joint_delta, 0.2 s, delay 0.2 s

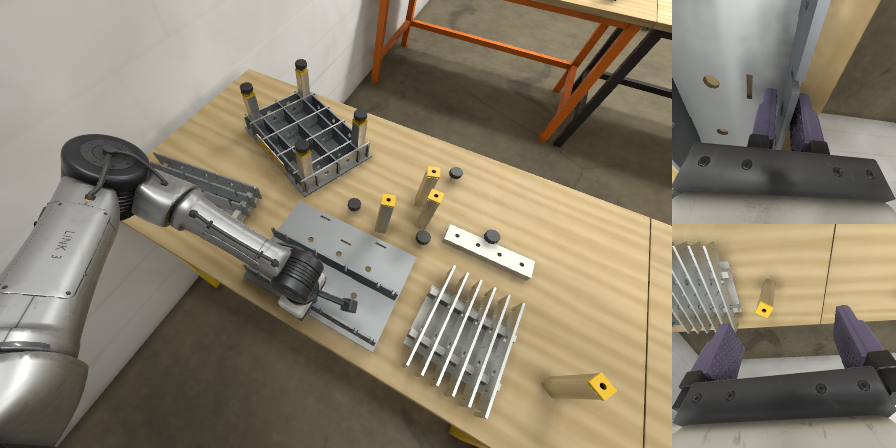R joints -32 127 15 101 119 -64 20, 480 -450 310, 0 0 -100, 0 -100 0, 94. L joints 80 39 -119 123 62 -66 -4, 356 157 40, 0 0 -100, -99 12 0, 18. Torso joints 370. Base. Head 23 60. Camera 221 26 702, 46 19 -87, 39 -92 0

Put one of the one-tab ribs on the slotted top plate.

R497500500501499504501500 L540516506531536485494500 T503 B500500500
